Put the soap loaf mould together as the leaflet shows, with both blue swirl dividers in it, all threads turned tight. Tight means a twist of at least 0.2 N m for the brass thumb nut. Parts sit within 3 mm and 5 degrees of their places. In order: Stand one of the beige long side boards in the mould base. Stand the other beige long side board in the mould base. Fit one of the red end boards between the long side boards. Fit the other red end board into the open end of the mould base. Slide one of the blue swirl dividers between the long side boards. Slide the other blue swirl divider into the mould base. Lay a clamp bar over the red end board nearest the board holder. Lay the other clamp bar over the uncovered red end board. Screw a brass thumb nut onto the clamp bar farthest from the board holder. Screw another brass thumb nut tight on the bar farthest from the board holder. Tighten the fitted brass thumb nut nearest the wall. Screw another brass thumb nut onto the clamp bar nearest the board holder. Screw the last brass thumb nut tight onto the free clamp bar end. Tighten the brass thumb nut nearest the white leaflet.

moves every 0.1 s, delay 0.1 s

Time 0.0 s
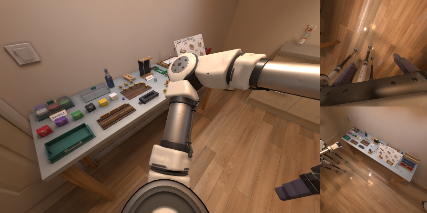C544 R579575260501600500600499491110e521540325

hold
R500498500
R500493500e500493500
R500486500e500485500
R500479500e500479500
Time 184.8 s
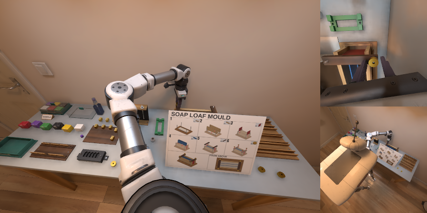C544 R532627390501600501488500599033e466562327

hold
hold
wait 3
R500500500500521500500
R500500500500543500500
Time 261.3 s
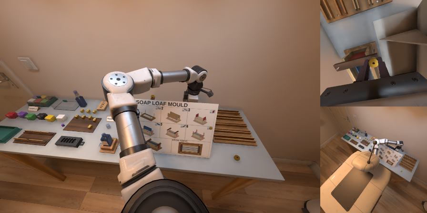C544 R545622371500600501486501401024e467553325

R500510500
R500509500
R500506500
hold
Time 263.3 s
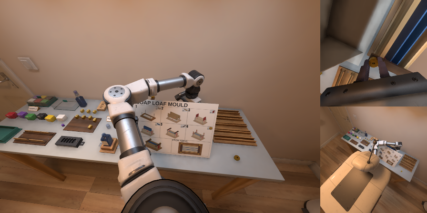C544 R544627371500600501450499586024e464567327

R500501500499551500500
R500501500499533500500
hold
hold
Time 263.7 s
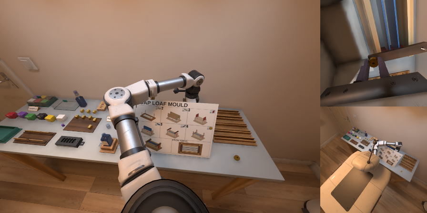C544 R544627371500600501514499599024e464569327

hold
R500501500499500500512
hold
hold
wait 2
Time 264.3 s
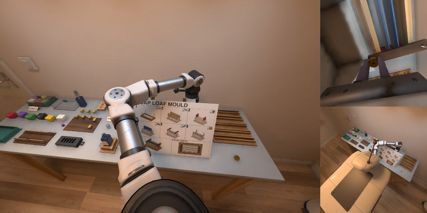C544 R544627372500600501516499599025e464569327

R500500500500500500500
R500499500500487500500
R500499500500463500500
R500499500500445500500e500497500
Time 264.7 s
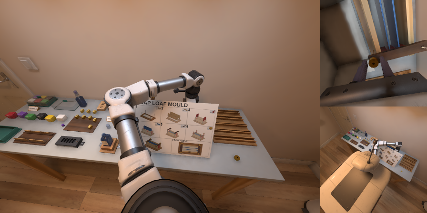C544 R544627371500600500515499599036e464569327

R500500500500439500500
R500500500500438500500
R500500500500437500500
R500500500500437500500
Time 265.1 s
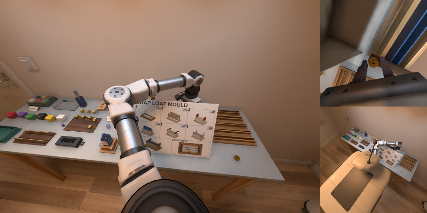C544 R544627371501600500433501574036e464567327

R500500500500438500500
R500500500500438501500
R500500500500438501500
R501499500500438500500
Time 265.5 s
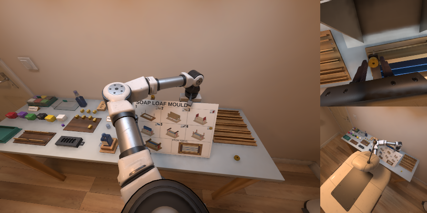C544 R544627371501600500400501494036e465563326

R500500500500438500500
R500500500500437500500
R500500500500437500500e502490498
R500499500500451500464
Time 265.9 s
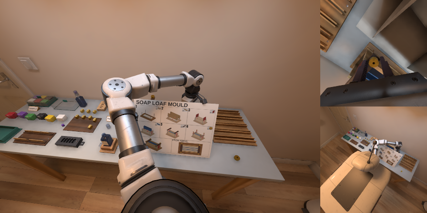C544 R544627371501600500443501418036e466558325

R500500500499475500500
R500500500
hold
hold
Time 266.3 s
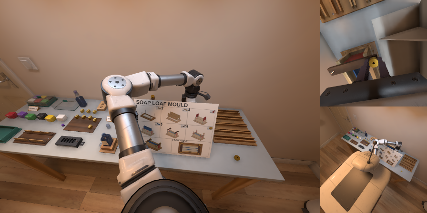C544 R544627371502600499484500401025e466556325

hold
R500500500501512500500
R500500500501533500500
R500500500501549500500
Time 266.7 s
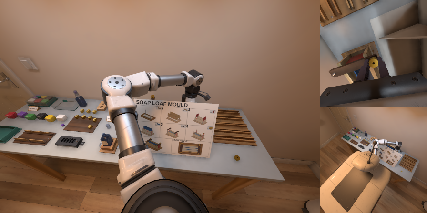C544 R544627371501600500472500404024e466556325

R500500500501554500500
R500500500501555500500
R500500500501555499500
R500500500500555499500
